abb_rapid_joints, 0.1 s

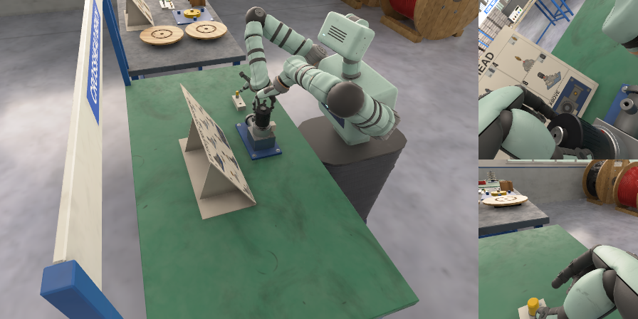R joints 131 64 -121 134 -138 139 3, 406 -321 85, 50 -50 -71, -71 -70 0, 16, tips 12 19 104, 13 60 106, 5 36 62. L joints 138 50 -89 124 -119 83 -114, 424 -19 175, 0 0 -100, -95 32 0, 31, tips 22 -11 105, 11 -71 105, 5 -37 53. Torso joints 153. Base. Camera 798 834 849, -22 -67 -71, -95 30 1
T_ROB_R: MoveAbsJ [130.8,64.0,-121.4,134.1,-138.4,138.9,3.0], vmax, fine, tool0;
T_ROB_R: g_MoveTo 16.1;
T_ROB_R: Set_thumb [12.5,19.2,104.3];
T_ROB_R: Set_index [12.8,59.7,105.6];
T_ROB_R: Set_middle [5.2,36.1,62.1];
T_ROB_L: MoveAbsJ [138.0,50.3,-88.5,123.7,-119.0,82.7,-114.2], vmax, fine, tool0;
T_ROB_L: g_MoveTo 30.8;
T_ROB_L: Set_thumb [21.9,-10.6,104.5];
T_ROB_L: Set_index [10.6,-70.6,105.1];
T_ROB_L: Set_middle [5.1,-37.4,52.9];
Set_torso [153.2];
Set_base [0.0,0.0,0.0];

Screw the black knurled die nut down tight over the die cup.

T_ROB_R: MoveAbsJ [130.7,64.0,-121.4,134.0,-138.4,138.8,3.1], vmax, fine, tool0;
T_ROB_R: g_MoveTo 16.4;
T_ROB_R: Set_thumb [11.9,19.3,104.5];
T_ROB_R: Set_index [12.7,59.4,105.6];
T_ROB_R: Set_middle [5.2,36.2,62.3];
T_ROB_L: MoveAbsJ [137.8,50.6,-88.4,123.7,-118.7,82.4,-114.5], vmax, fine, tool0;
T_ROB_L: g_MoveTo 15.9;
T_ROB_L: Set_thumb [11.3,-29.5,101.6];
T_ROB_L: Set_index [15.2,-46.6,101.1];
T_ROB_L: Set_middle [5.1,-37.5,52.8];
Set_base [0.0,0.1,0.0];
